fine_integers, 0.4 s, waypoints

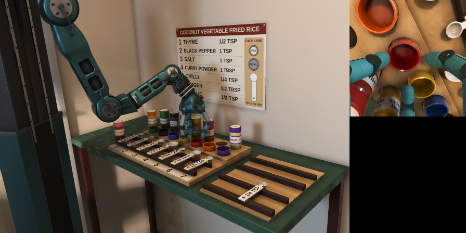R 410 248 71, 1 0 -100, -100 -2 -1, 53, tips 0 -35 152, 30 17 153, -30 17 152. Base. Camera 703 -850 479, -30 91 -28, 95 29 -7
40957,24756,7060,-22390,21925,-24,5267,0,-3495,15248,3007,1736,15270,-2964,1711,15231,0,0,0

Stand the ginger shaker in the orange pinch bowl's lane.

33487,29363,11748,-24604,19250,-129,5667,0,-3658,15244,3089,1731,15265,-3153,1847,15228,1,-1,1
